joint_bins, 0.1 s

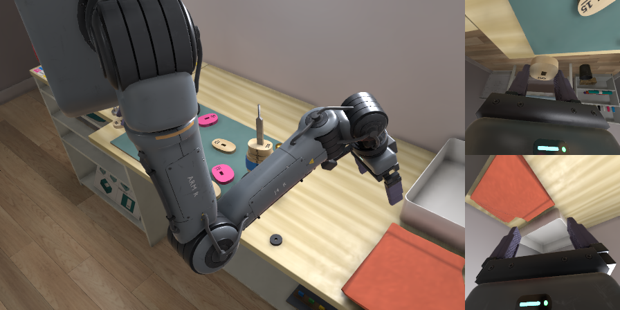R joints -2 6 -15 113 29 -90 -13, 469 -215 287, 34 0 -94, 0 100 0, 94. L joints 37 72 -115 78 -47 5 -78, 15 563 104, -57 -4 -82, 8 -100 0, 50. Torso joints 748. Base. Camera -22 -716 948, 24 72 -65, 93 -37 -7

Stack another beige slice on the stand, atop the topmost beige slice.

128 128 128 128 128 128 128 255 131 133 134 136 123 132 142 109 128 128 128 128
